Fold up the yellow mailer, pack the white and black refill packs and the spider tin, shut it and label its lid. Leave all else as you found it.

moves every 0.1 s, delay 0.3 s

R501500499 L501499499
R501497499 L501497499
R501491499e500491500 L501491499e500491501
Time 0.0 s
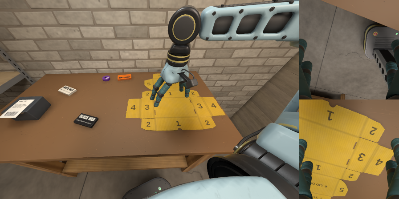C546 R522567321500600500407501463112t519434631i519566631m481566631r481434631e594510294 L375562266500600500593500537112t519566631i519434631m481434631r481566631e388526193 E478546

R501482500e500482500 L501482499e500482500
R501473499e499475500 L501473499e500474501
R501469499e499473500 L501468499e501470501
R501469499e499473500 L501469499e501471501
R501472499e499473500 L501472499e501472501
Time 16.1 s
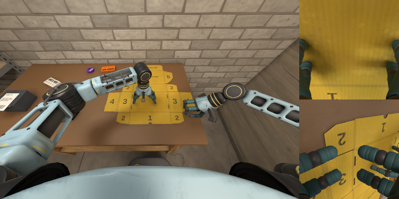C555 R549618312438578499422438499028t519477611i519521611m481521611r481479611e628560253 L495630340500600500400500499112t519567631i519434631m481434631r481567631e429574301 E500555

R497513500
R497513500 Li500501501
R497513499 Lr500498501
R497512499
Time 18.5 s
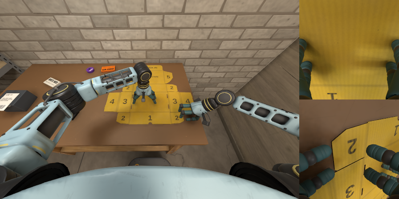C555 R548628312438579499421438499040t519472613i519528613m481528613r481472613e627564255 L495630340500600500400500499112t519566631i519434631m481434631r481566631e429574301 E500555

R489501500 Li500503501
R490501500
Lm500502501
R495499499
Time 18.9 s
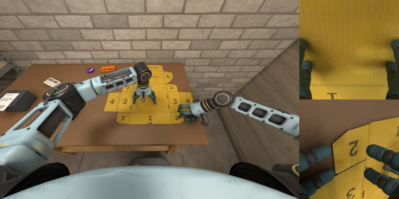C555 R546630313438579499421438499040t519472612i519528613m481528613r481472612e627566256 L495630340500600500400500499112t519566631i519434631m481434631r481566631e429574301 E500555

R495498499r500499501 Lm500502500r500496502
R495497499
R495495500 Lt500496501
R495493500
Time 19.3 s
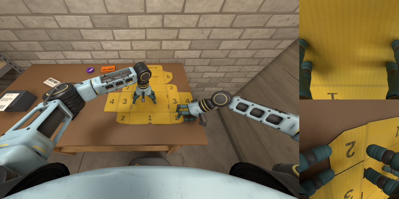C555 R545630313439579500421439499040t519472612i519528613m481528613r481472612e626566257 L494630341500600500400500499112t519567631i519434631m481434631r481567631e428574301 E500555

R495491500
R493489500r500501499 Lr500495502
R492487500 Lt500496502i500502500
R490485500 Lm500501501
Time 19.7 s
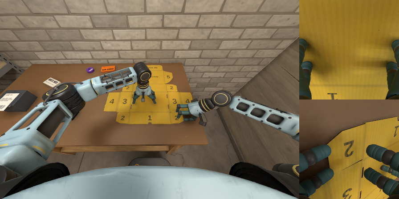C555 R544628312439579500421439499041t519471613i519528613m481528613r481471613e626566257 L494630340500600500400500500112t519566631i519434631m481434631r481567631e428574301 E500555

R488484500r500502499
R486483500 Lr500494502
R483483500r500502498
R480484500 Li500501501
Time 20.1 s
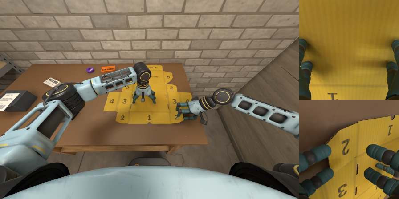C555 R543624312439579500421439500040t519471613i519528613m481528613r481470613e626565257 L494630341500600500400500500112t518566631i519435631m481435631r481567631e428574301 E500555

R477485500 Li500500501m500500501r500494502
R475488500
R473491500r500499501e492506517 Lr500494502
R471495500t500497502r500498502 Lt501496501
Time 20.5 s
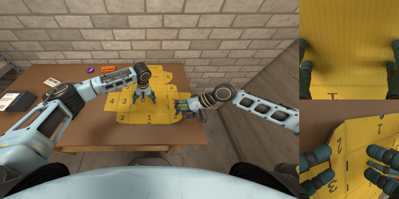C555 R540618312439579500421439500039t519473612i519528613m481528613r481473611e626565259 L494630341500600501400500500112t518566631i519435631m481435631r481567631e428574301 E500555

R470498500t500496503r500497503 Lm500501500
R470502500
R470506500t500494504r500495504
R471510500t500492504r500493504 Lm500501500
